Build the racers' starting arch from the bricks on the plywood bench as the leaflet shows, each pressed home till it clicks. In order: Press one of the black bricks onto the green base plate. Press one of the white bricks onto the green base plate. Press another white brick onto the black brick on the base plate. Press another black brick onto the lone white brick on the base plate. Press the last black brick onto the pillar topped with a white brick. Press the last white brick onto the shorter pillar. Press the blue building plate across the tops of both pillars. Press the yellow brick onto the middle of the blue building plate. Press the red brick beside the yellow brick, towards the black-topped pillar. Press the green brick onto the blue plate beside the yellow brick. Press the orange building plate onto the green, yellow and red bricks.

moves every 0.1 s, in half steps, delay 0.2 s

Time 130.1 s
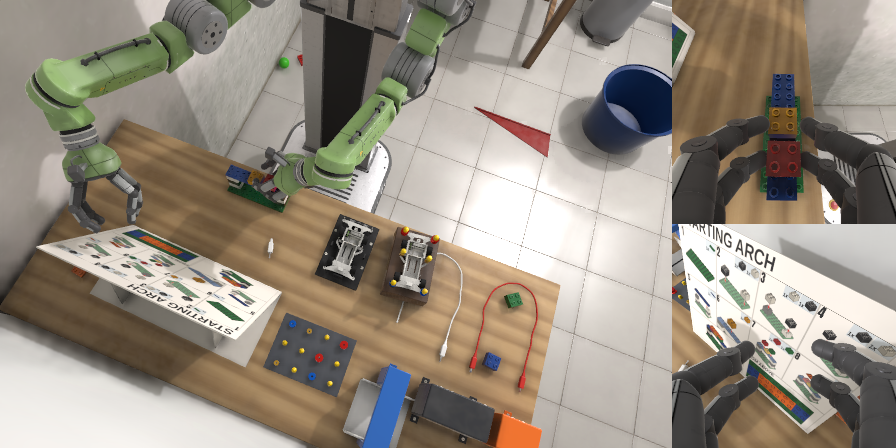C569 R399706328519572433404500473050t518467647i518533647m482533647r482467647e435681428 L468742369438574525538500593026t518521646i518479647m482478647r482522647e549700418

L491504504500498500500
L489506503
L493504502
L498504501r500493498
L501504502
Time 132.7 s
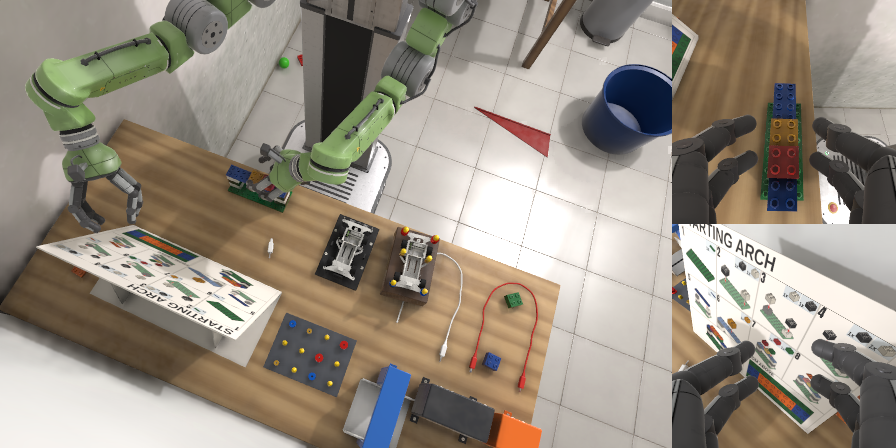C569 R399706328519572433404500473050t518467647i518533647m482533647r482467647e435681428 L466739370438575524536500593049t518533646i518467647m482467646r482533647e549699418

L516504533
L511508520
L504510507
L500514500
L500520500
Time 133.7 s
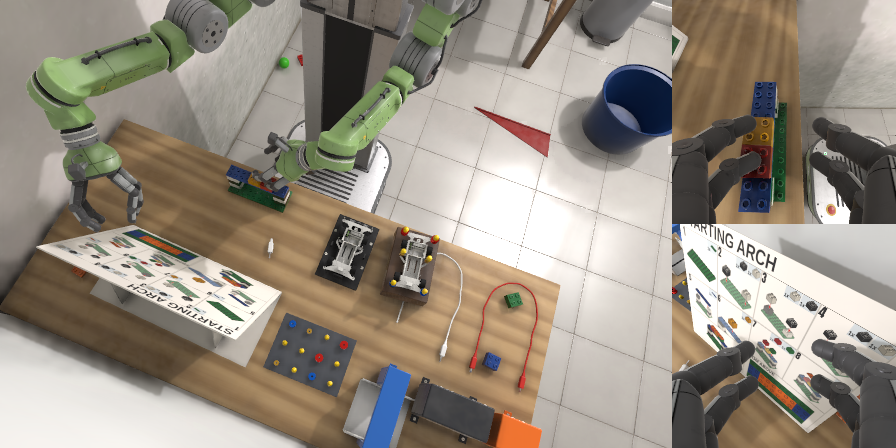C569 R400706328519572433404500473050t518467647i518533647m482533647r482467647e435681428 L468742377437574522536503593049t518533646i518467647m482471644r482533647e553700425

Lm500493505
L504524507m500492505
L506508508m500490505
L505490505m500489505
L501480502
L501474498m500496501
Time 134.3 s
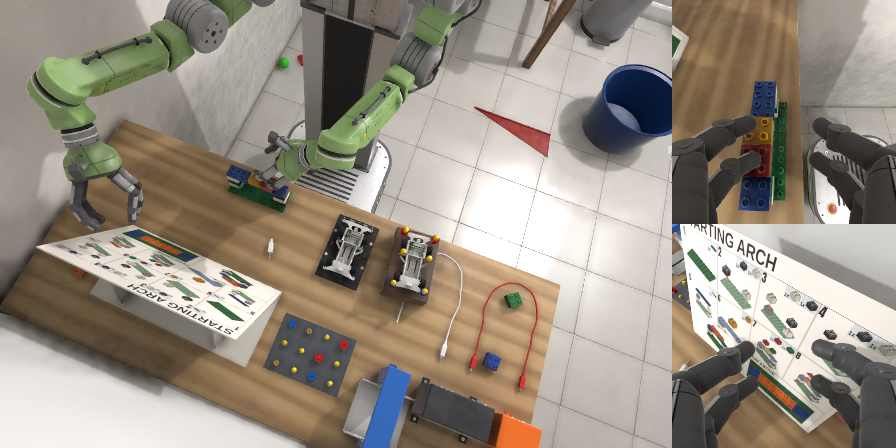C569 R400706328519572433404500473050t518467647i518533647m482533647r482467647e435681428 L469741377437575522536503593049t518533646i518467647m482469646r482533647e554699425

L507472489502496499500m500503498
L513472474502492501500m500505497
L520480449500486500500m500505498
L528492425500478500500
L533498407500474500500
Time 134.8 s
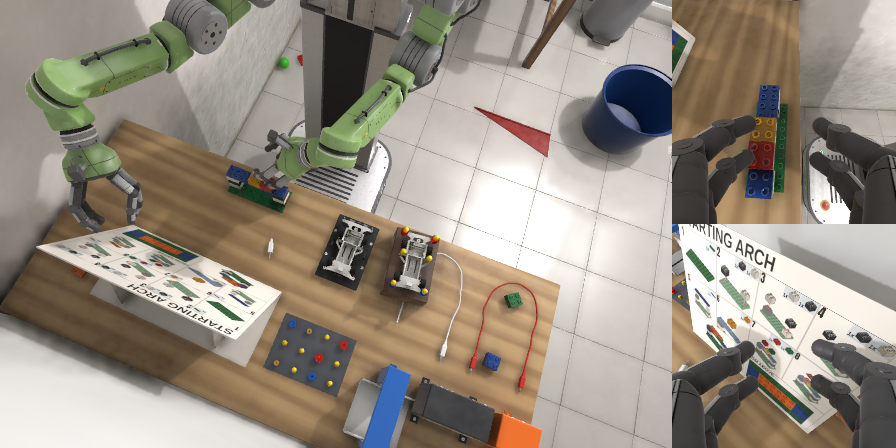C569 R399706328519572433404500473050t518467647i518533647m482533647r482467647e435681428 L470735374437575522534500594049t518533646i518467647m482465648r482533647e552697424

L536500402499472502500
L539500401499470502500
L541500401498470499500
L543498402498470499500
L544498404498468499500
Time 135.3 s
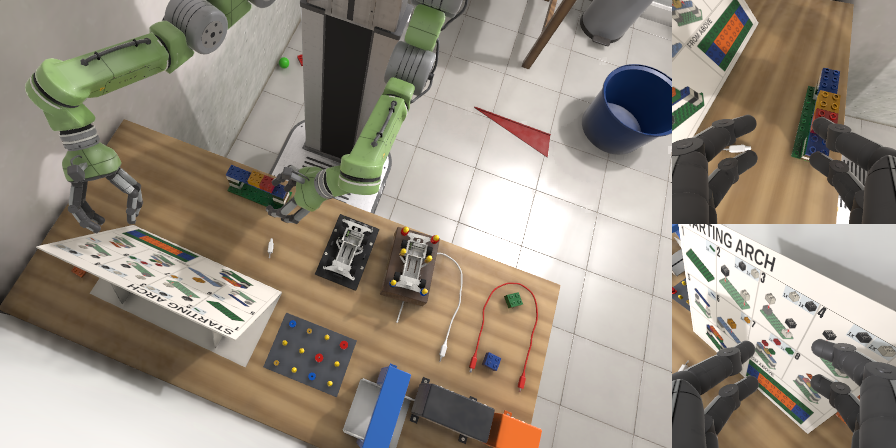C569 R399706328519572433404500473050t518467647i518533647m482533647r482467647e435681428 L478734350433574508511499599049t518533646i518467647m482467647r482533647e549697416

L546500405498468499500
L550500404498466499500
L554500407498466499500
L557500410498466499500
L564498414498464499500
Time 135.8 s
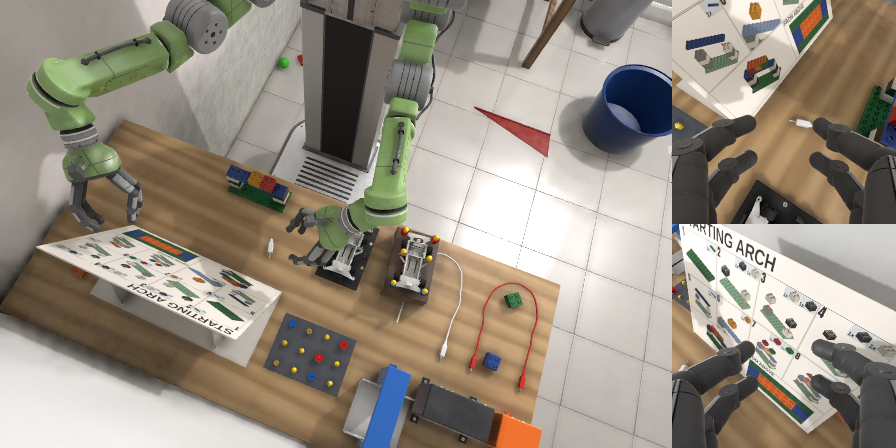C569 R400706328519572433404500473050t518467647i518533647m482533647r482467647e435681428 L491734323433574489482499598049t518533646i518467647m482467647r482533647e547697405

L569498419498462501500
L573500426498460501500
L578500434498460499500e511506482
L584500442498460499500e512506487
L590498449498460499500e513504491
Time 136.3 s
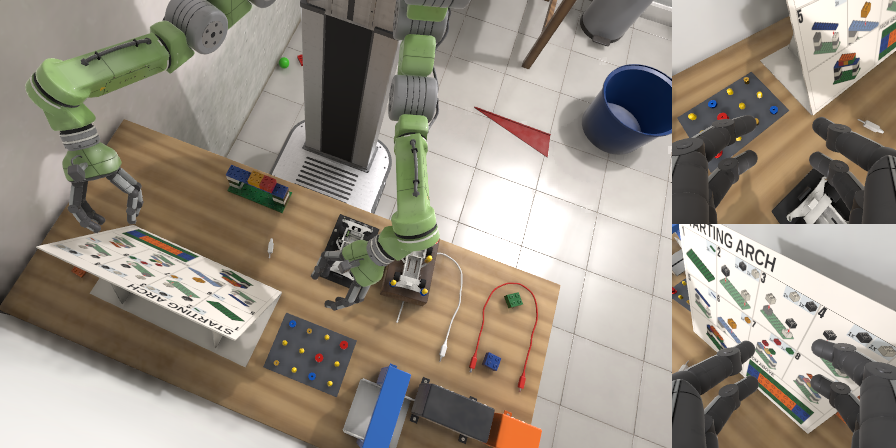C569 R400706328519572433404500473050t518467647i518533647m482533647r482467647e435681428 L508734299440573468451499587049t518533646i518467647m482467647r482533647e549696396

L596498459498460499500e515502498
L597500470498462499500e514504504
L601498479498462499500e514504508
L606498489498460499500e513504512
L606498497499462498500e512504516
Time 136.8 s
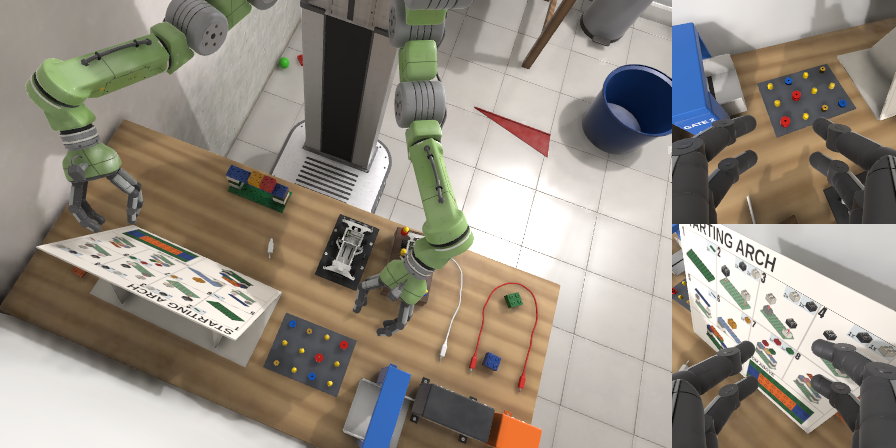C569 R400706328519572433404500473050t518467647i518533647m482533647r482467647e435682428 L533734285455573448424499565049t518533646i518467647m482467647r482533647e553697394

L607500504499464498500e512504518
L607500512498466499500e512504518
L605498518498466499500e509504519
L606498522498466499500e509504519
L605502526499468498500e508504517
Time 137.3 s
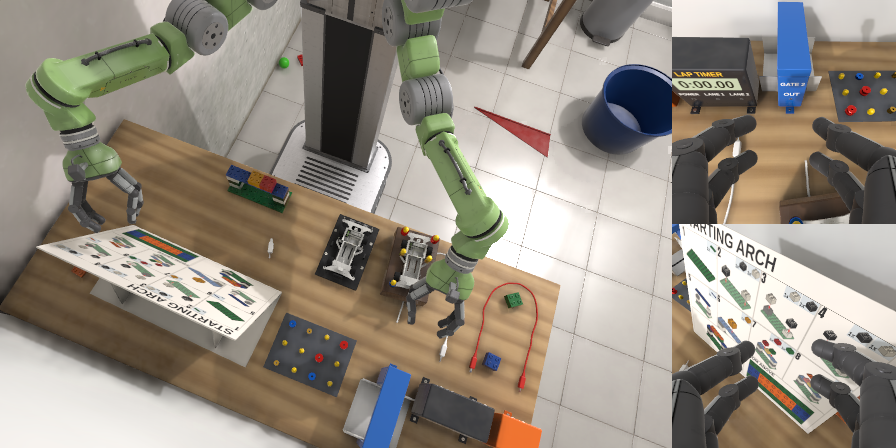C569 R400706328519572433404500473050t518467647i518533647m482533647r482467647e435681428 L562734284474572436407499536049t518533646i518467647m482467647r482533647e557698398

L602510529499468498500e509506515
Re499498498 L599518531500470500500e509510513
L599526533500470500500
L597530532499472498500
L594538535499472498500
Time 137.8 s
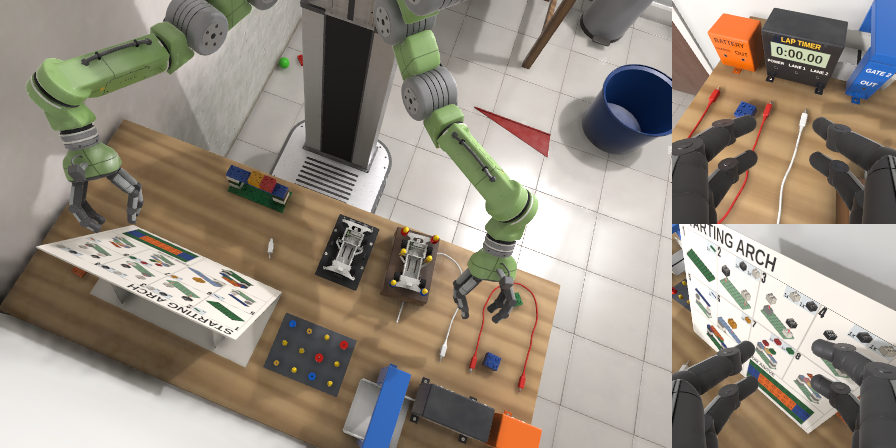C569 R400706328519572433404500472050t518467647i518533647m482533647r482467647e435681428 L591736291494571430400499507049t518533646i518467647m482467647r482533647e560700403

L588542534500474500500
L577544531500478500500
L564538525499482498500
L546532521501486498500
L533522515501488498500
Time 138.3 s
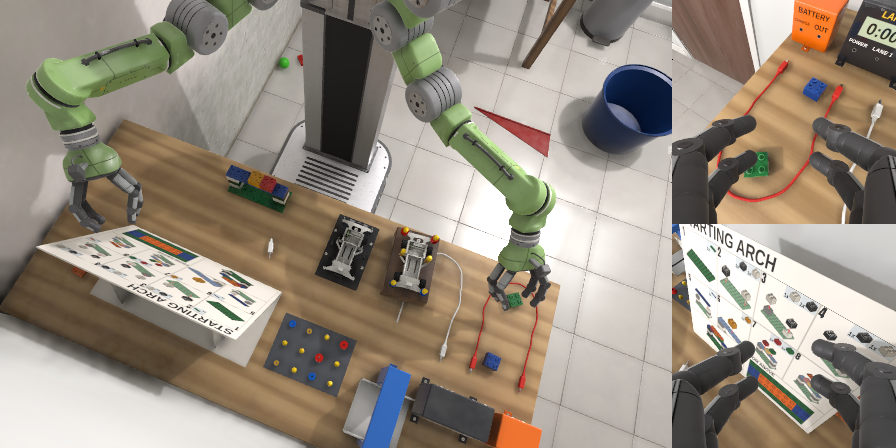C569 R400706328519572433404500473050t518467647i518533647m482533647r482467647e435681428 L616746299511571431401499483049t518533646i518467647m482467647r482533647e563703404

L516510508
hold
hold
L499498502
hold
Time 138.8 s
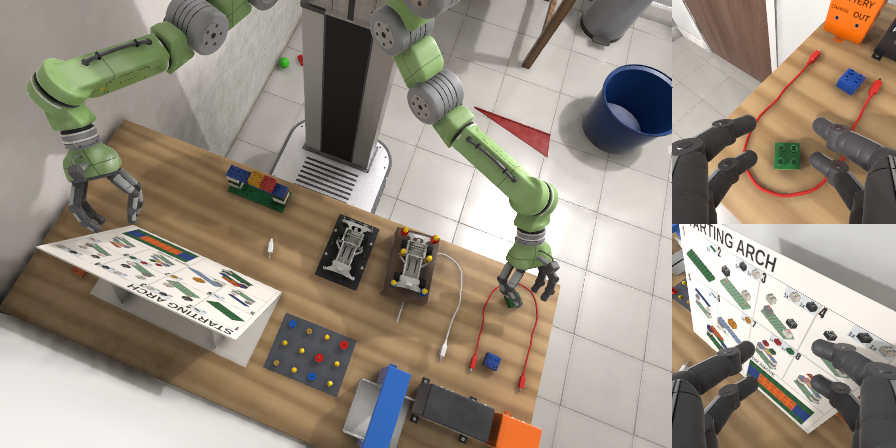C569 R400706328519572433404500473050t518467647i518533647m482533647r482467647e435681428 L624752302517571432403500476049t518533646i518467647m482467647r482533647e564704404

hold
hold
L498500501
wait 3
L498510493
L497524487498500501500
L497532487
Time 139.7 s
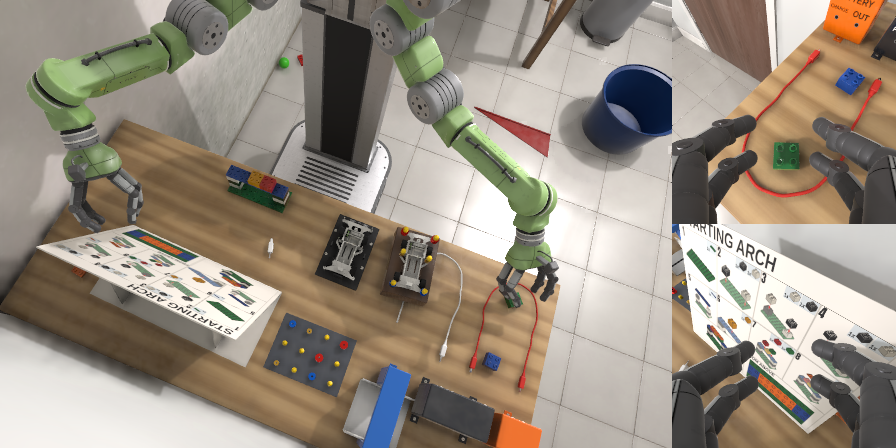C569 R400706328519572433404500473050t518467647i518533647m482533647r482467647e435681428 L624752302518571432403500476049t518533646i518467647m482467647r482533647e564704404

L497536495t500498501i500504500m500504500r500497500
L500530500t500492501i500509500m500509500r500491500
L499520502t500494500i500505499m500505499r500495499
L499512502t500490497i500515496m500515496r500485496
L499506502t500497500i500503500m500503500r500498500
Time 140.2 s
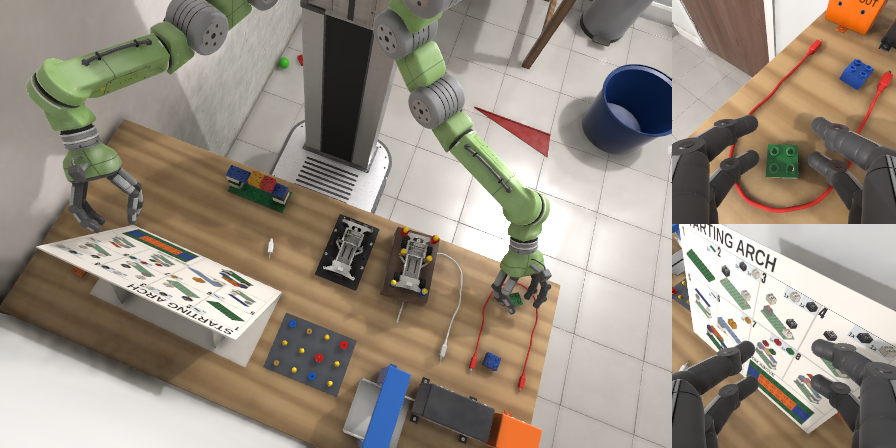C569 R400706328519572433404500473050t518467647i518533647m482533647r482467647e435681428 L623760299517571431403500476044t518530647i518470647m482470647r482530647e565706402

L499502502t500496501i500504501m500504501r500497501
Lt500495499i500508498m500510498r500491498
Lt500483493i500525489m500527489r500473489
Lt500500501i500499500m500501500r500498500
Lt500505502r500499501
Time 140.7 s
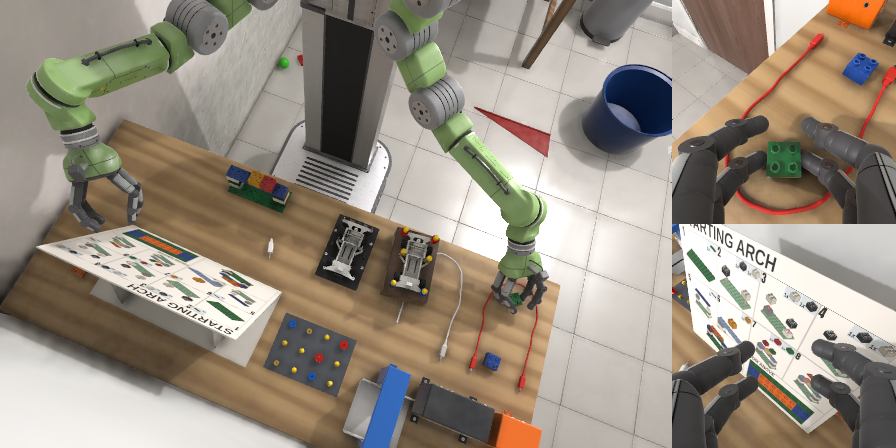C569 R400706328519572433404500473050t518467647i518533647m482533647r482467647e435681428 L623762299517570431403500476025t518521646i518480646m482478647r482523646e565706402

hold
hold
L499478502r500497500
L496456501
L479436494500506500500
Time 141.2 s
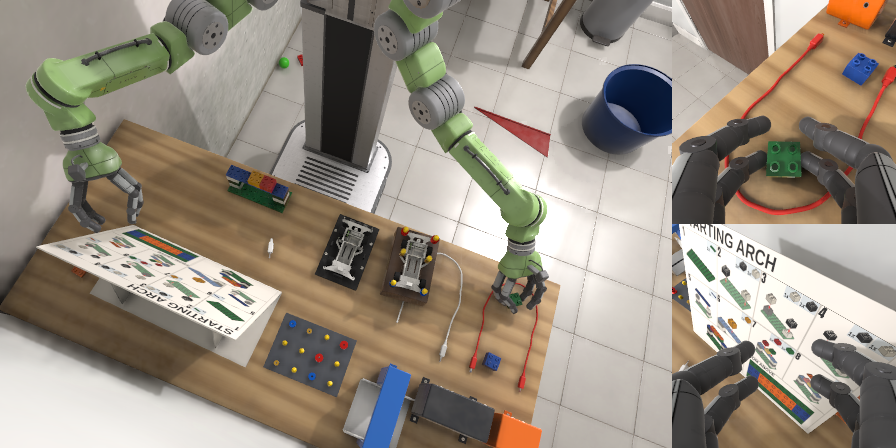C569 R400706328519572433404500473050t518467647i518533647m482533647r482467647e435681428 L623762299517570431403500476025t518521646i518480646m482478647r482523647e565706402

L459428489500510500500m500502499r500496499
L441426480500516500500m500503499
L424434476500522500500
L413446471500524500500r500496499
L405456468500526500500m500504500
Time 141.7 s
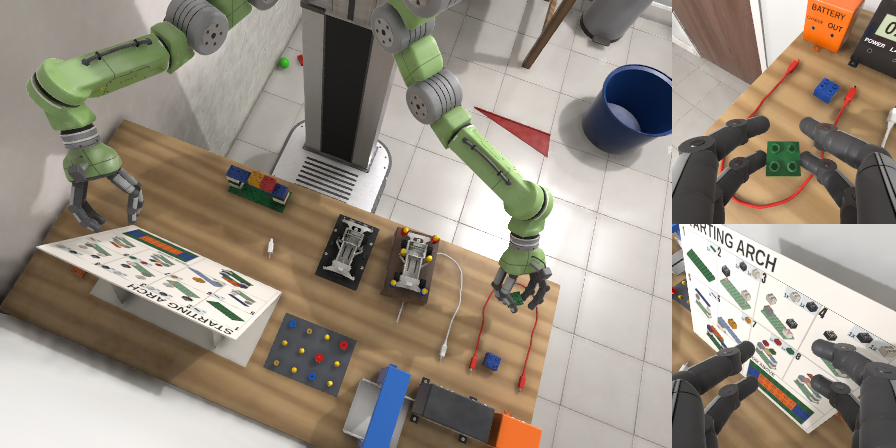C569 R400706328519572433404500473050t518467647i518533647m482533647r482467647e435681428 L615747297513570430402500482025t518521646i518479646m482477647r482522647e563703403

L402466470499526502500m500504499
L398472471499528502500m500505499
L398482473499530502500
L398486473500530500500r500495498
L397494477500530500500
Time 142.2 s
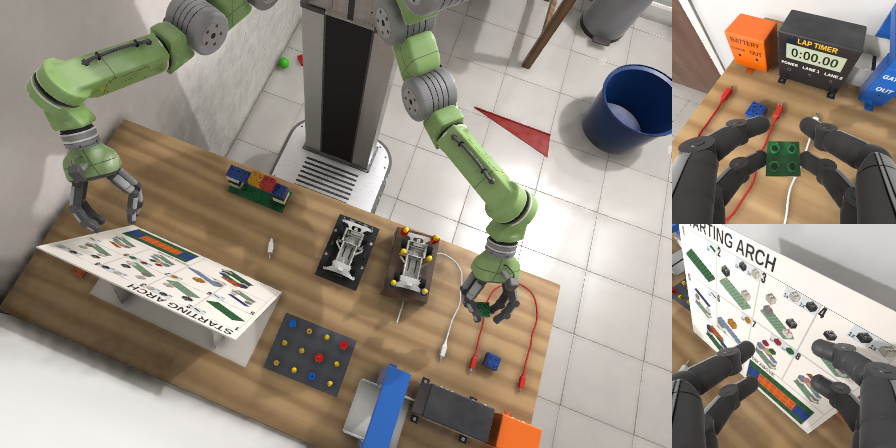C569 R400706328519572433404500473050t518467647i518533647m482533647r482467647e435681428 L589736288496571429400500505026t518521646i518479646m482478647r482522647e559700402

L396496479499530502500m500505498
L395498482499532502500m500506498
L394498486499532502500
L394498493499532502500
L395498499500534500500
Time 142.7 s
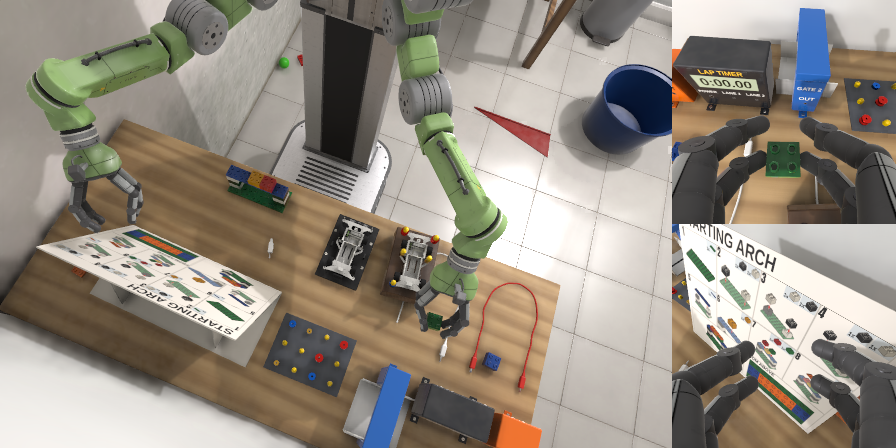C569 R400706328519572433404500473050t518467647i518533647m482533647r482467647e435681428 L560734281477571433406500533026t518521646i518479646m482478647r482522647e556699398

L393498505500536500500
L394498511499536502500m500506499
L395500520499536502500r500494498
L397498528499536502500
L400498540500536500500m500507498
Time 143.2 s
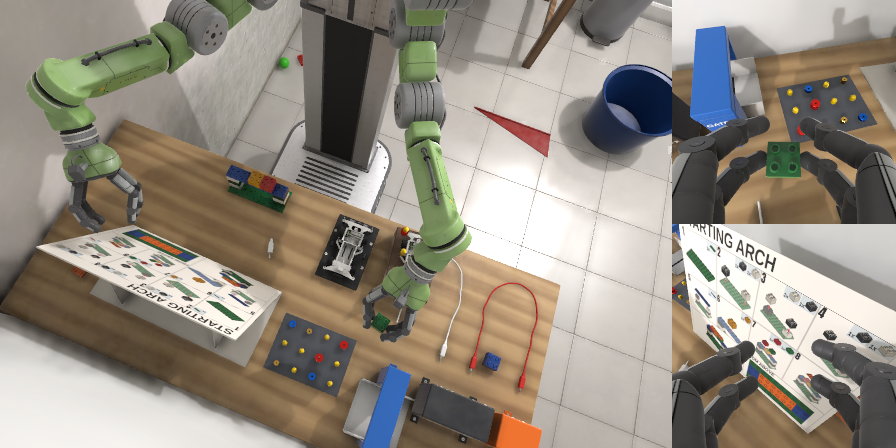C569 R400706328519572433404500473050t518467647i518533647m482533647r482467647e435681428 L530734281457571444420500561026t518521646i518479646m482478647r482522647e552698394

L405498547500536500500r500494499
L409498554499538502500
L413500562499538502500
L420500568500536500500m500507498
L425498573502534501500r500493498
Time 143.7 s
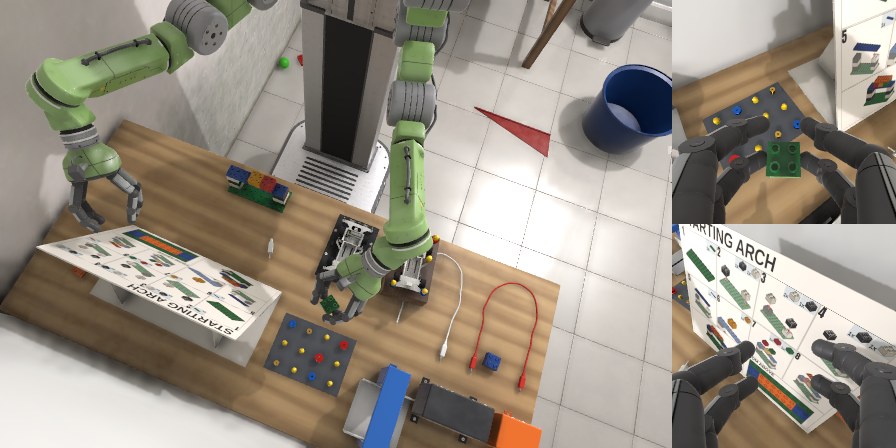C569 R400706328519572433404500473050t518467647i518533647m482533647r482467647e435681428 L503734292441571461445501584026t518521646i518479646m482478647r482522647e548697394

L429498580502534501500
L432498583499534502500m500508498
L438498587499532502500
L441500590502532501500
L444500593502532501500r500492498
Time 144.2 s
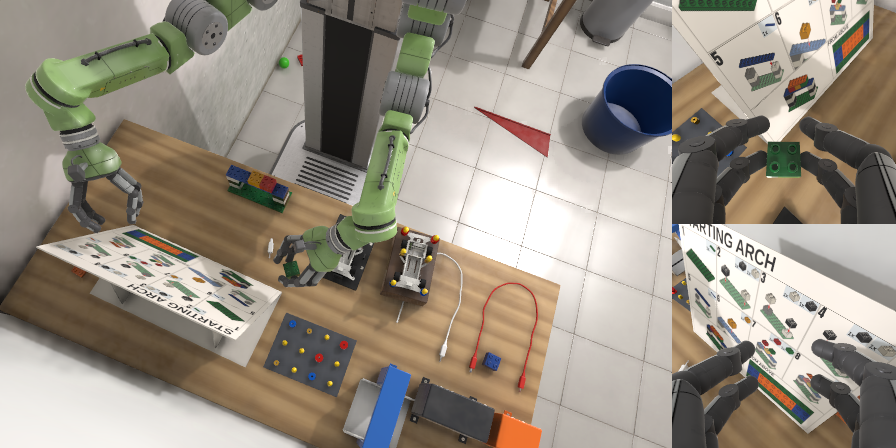C569 R400706328519572433404500473050t518467647i518533647m482533647r482467647e435681428 L482734313432571481474501597026t518521646i518479646m482478647r482522647e544698399

L448500594502530501500
L450500596502528501500
L451498597502528501500
L453500599500530500500
L455500600499530502500
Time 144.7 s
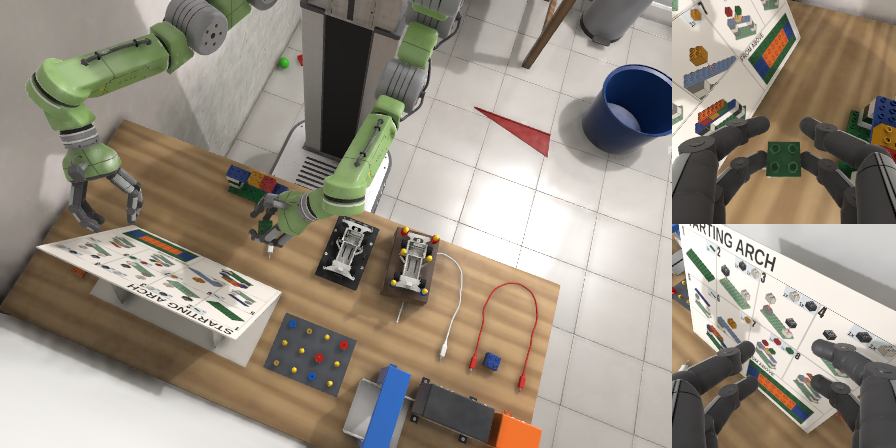C569 R400706328519572433404500473050t518467647i518533647m482533647r482467647e435681428 L466734338430571501502500600026t518521646i518479646m482478647r482522647e544698407

L457502598501528502500
L458506596502526501500r500491498
L465516584502524501500
L472524567502520501500m500509497
L485530541502512501500r500491497
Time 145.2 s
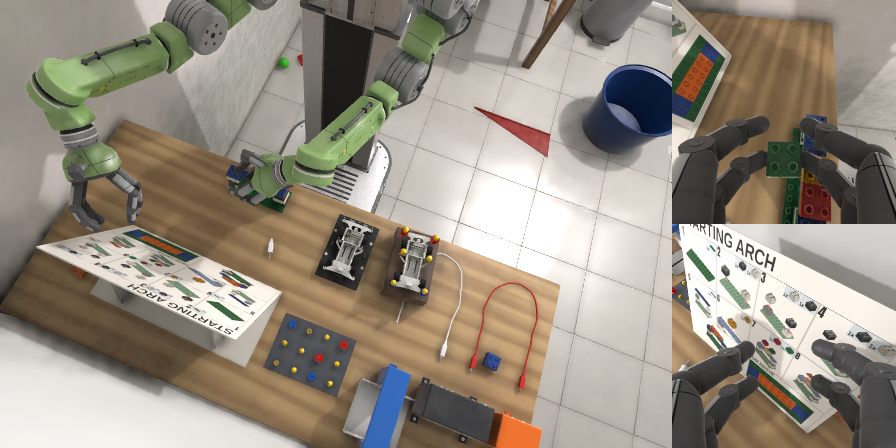C569 R400706328519572433404500473050t518467647i518533647m482533647r482467647e435681428 L453735365432571519528500596026t518521646i518479646m482478647r482522647e544698413

L493530519
L500520508
L501506502
hold
hold
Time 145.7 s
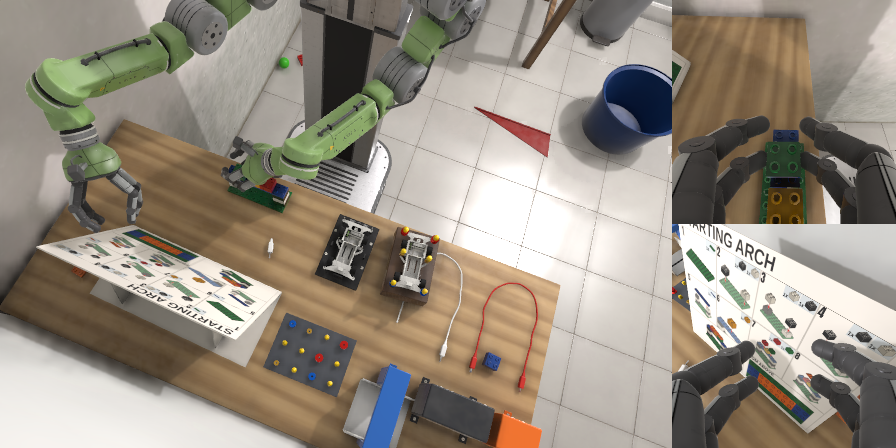C569 R399706328519572433404500473050t518467647i518533647m482533647r482467647e435681428 L449742376434571526537500593026t518521646i518479646m482478647r482522647e544700414

hold
hold
hold
L504498501
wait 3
L506502500498504499500r500490497
L511504499m500510498
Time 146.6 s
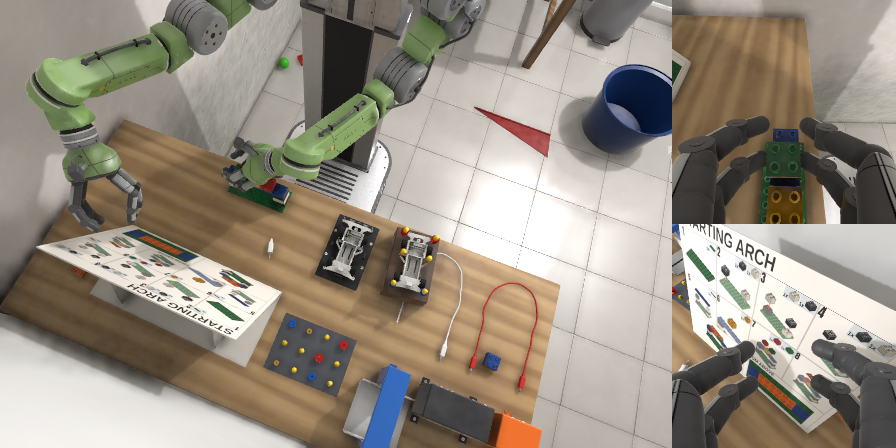C569 R399706328519572433404500473050t518467647i518533647m482533647r482467647e435681428 L449742375434571526537500593026t518521646i518479646m482478647r482522647e544700415

L511504499500502500500m500510497
L508504500
L504504501
L502504501
L500502500
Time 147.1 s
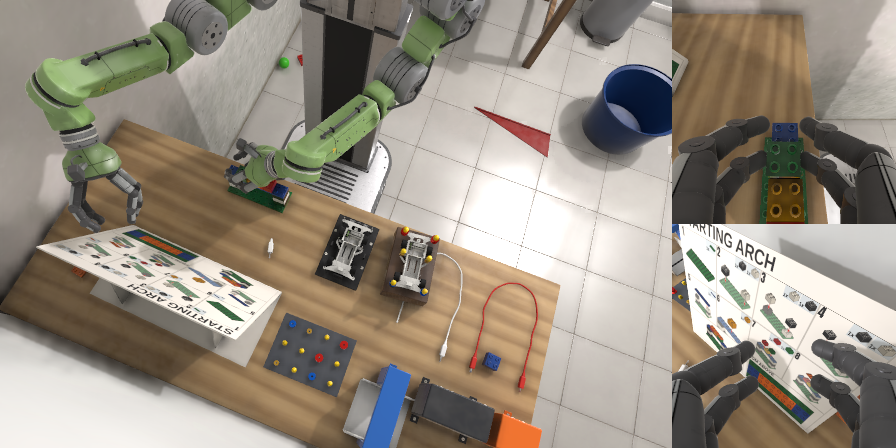C569 R399706328519572433404500473050t518467647i518533647m482533647r482467647e435681428 L451743375435571527539500592026t518521646i518479646m482478647r482522647e544700414

L500502500
L501502502
L503500505m500510497
L505502503
L506502500t500504501i500496501m500507498r500494497
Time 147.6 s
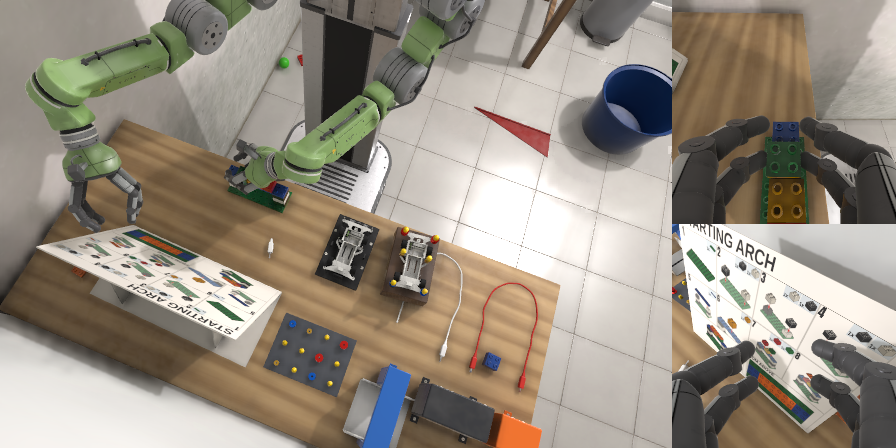C569 R400706328519572433404500473050t518467647i518533647m482533647r482467647e435681428 L451744375435571527539500592026t518521646i518479646m482478647r482521647e544700414

L504502501t500509501i500491501m500500498r500500498
L499504502t500511500i500488500m500495498r500505498
Li500491500m500494499r500507499
L499500502m500493500r500508500
Lm500493501r500507501
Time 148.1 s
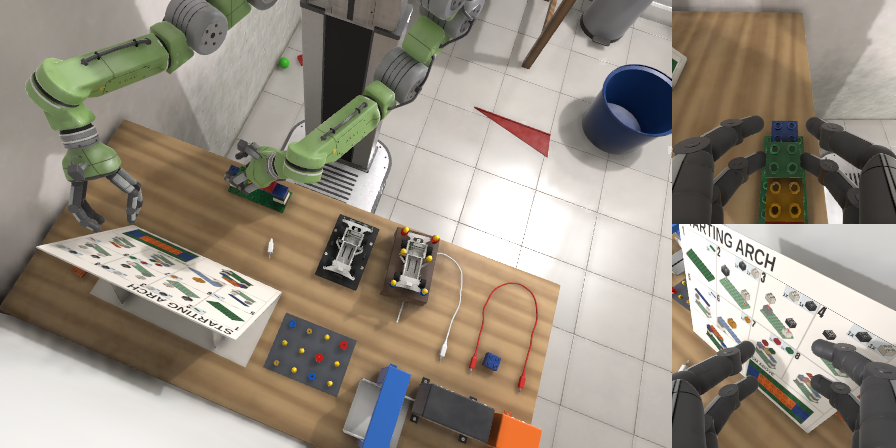C569 R399706328519572433404500473050t518467647i518533647m482533647r482467647e435681428 L451744375435571527539500592041t518529647i518472647m482477645r482523645e545701414

Lm500494501r500505502
hold
Lm500498501
Lt500497500i500503500m500502501r500497500
L502496499t500492500i500509500m500508500r500492500
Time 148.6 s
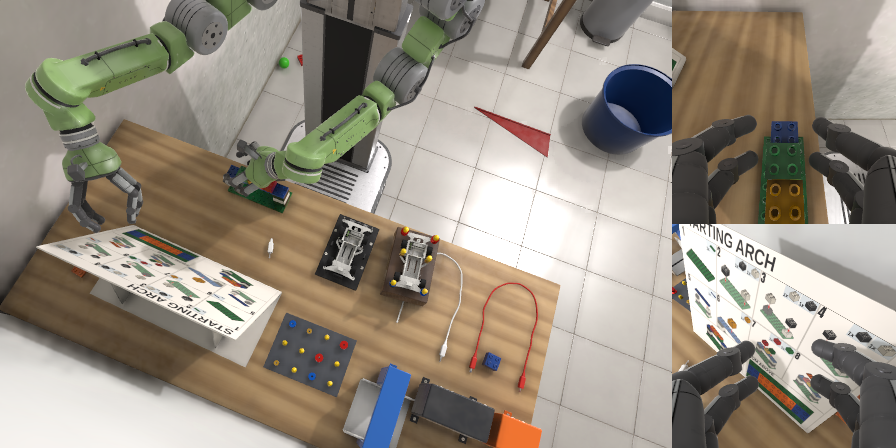C569 R399706328519572433404500473050t518467647i518533647m482533647r482467647e435681428 L451745375435571527539500592049t518533646i518467647m482467646r482533647e544701414

L502492499500498500500t500497500i500502500m500502500r500498500
Lt500491498i500514497m500514497r500486497
Lt500498500i500502500m500502500r500498500e501512502
Lt500496500i500504500m500504500r500496500
L502498501t500497501i500501501m500498501r500502501
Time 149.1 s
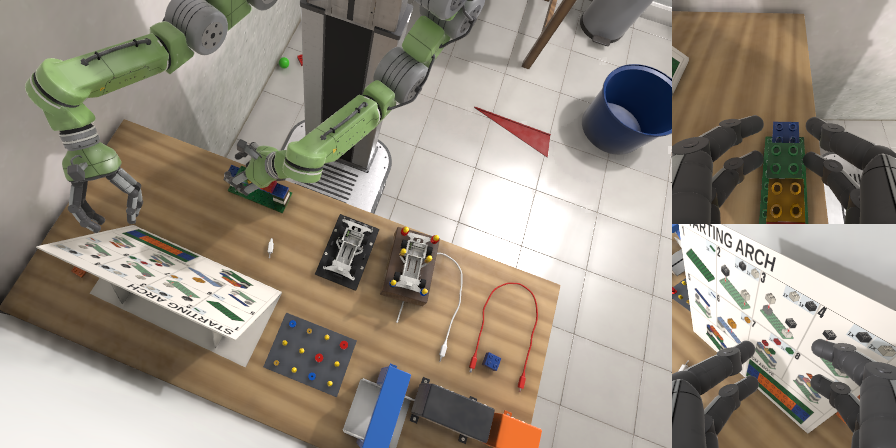C569 R399706328519572433404500473050t518467647i518533647m482533647r482467647e435681428 L451744375435571527538500593032t518525646i518477646m482476646r482524646e545700415

Lt500489497i500517495m500517495r500483495
Lt500478491i500533485m500533485r500467485
Lt500499500i500502500m500503500r500497500
Lt500509504i500487505m500500501r500500501
hold
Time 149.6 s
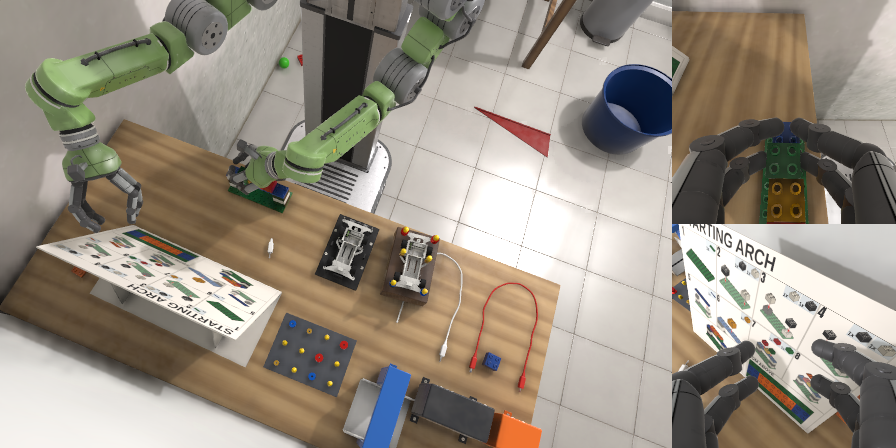C569 R399706328519572433404500473050t518467647i518533647m482533647r482467647e435681428 L451744375435571527538500593000t518509641i518497639m482479646r482521646e545701414

Lt500505502
Lm500502500
L501494502m500503500
L501488502r500498500
L495488505
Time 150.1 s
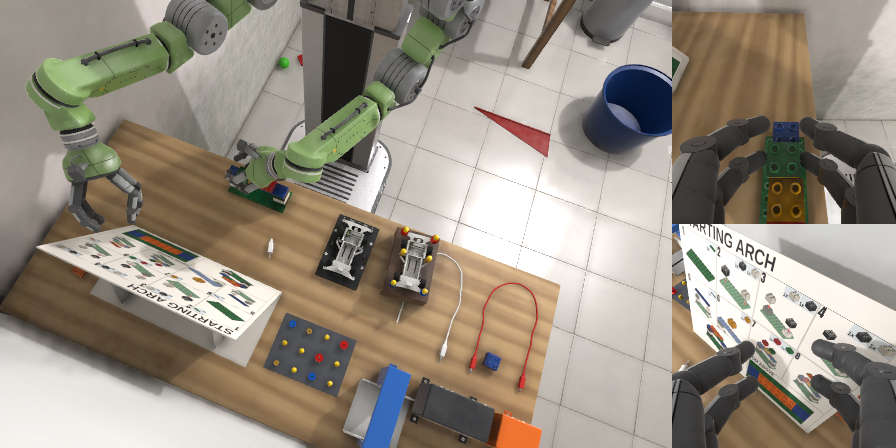C569 R400706328519572433404500473050t518467647i518533647m482533647r482467647e435681428 L451744375435571527538500593025t518521647i518479647m482477647r482523647e545701414

L489494510r500497500
L492498508498500499500m500503499
Lr500496499
Lm500504499
hold
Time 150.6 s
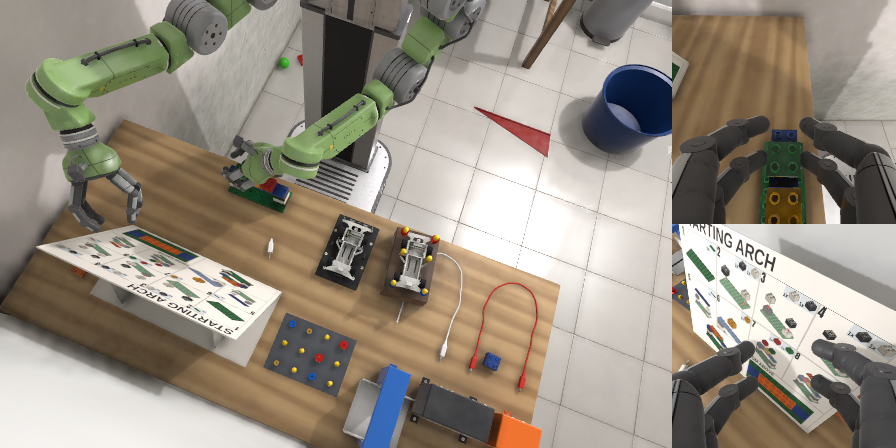C569 R399706328519572433404500473050t518467647i518533647m482533647r482467647e435681428 L449742376435571526538500593025t518521647i518479647m482478647r482523648e544701414

L504498501m500504499
L509502498499502502500r500496498
L514504495r500495498
L511504497
L506504500m500505499
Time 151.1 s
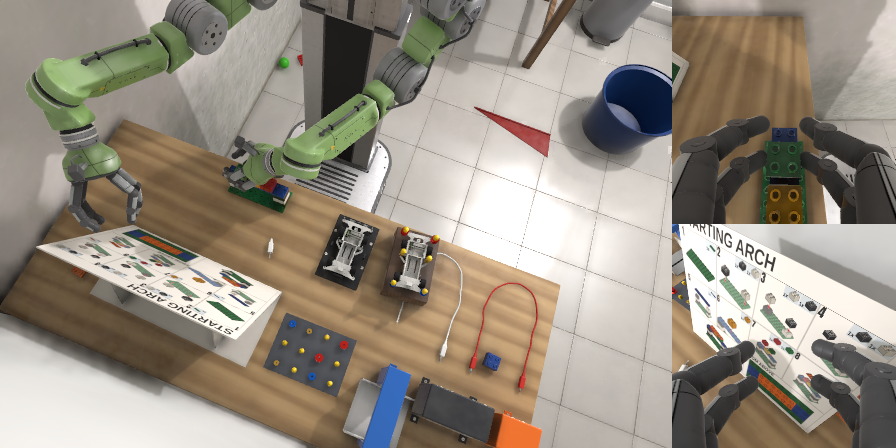C569 R399706328519572433404500473050t518467647i518533647m482533647r482467647e435681428 L450742375435571527539501592025t518521647i518479647m482478647r482522647e544701415

L504504501m500505498
L502504501
L500502500r500495499
L500502500m500505498
L501502502r500494499
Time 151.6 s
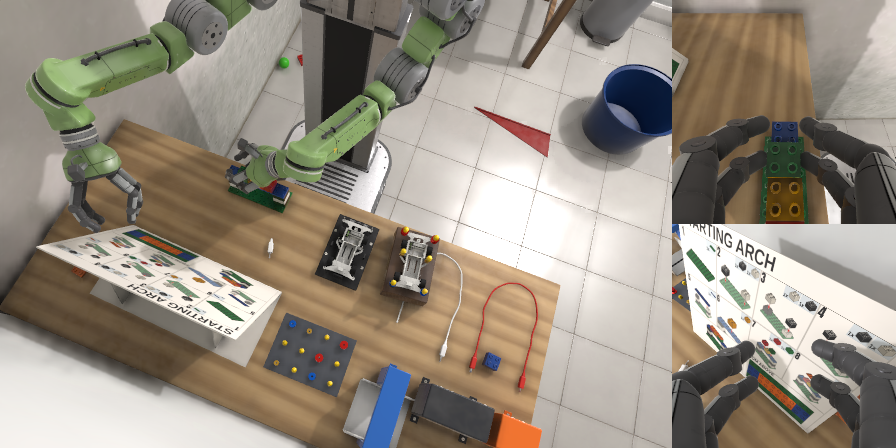C569 R399706328519572433404500473050t518467647i518533647m482533647r482467647e435681428 L451744375435571527539501592025t518521647i518479647m482478647r482522647e545701415

L503500505m500506499
L505500503m500506499r500494498
L506502500t500503500i500497500m500504499r500497499
L502502499t500508500i500491500m500497499r500504499
L499504502t500512500i500488500m500492499r500509499
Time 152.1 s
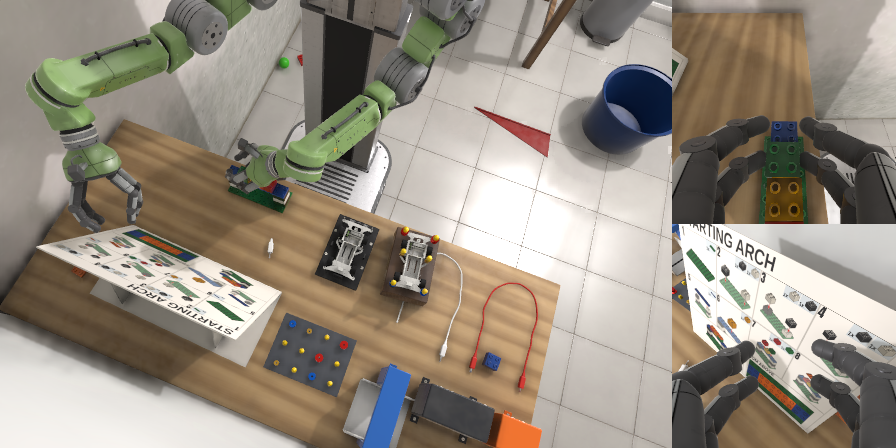C569 R399706328519572433404500473050t518467647i518533647m482533647r482467647e435681428 L451744375435571527539501592026t518521647i518479647m482478647r482521647e545701415

Lt500509500m500490499r500510499
L499500502m500492500r500509500
Lm500495501r500505501
Lm500498501r500502501
hold
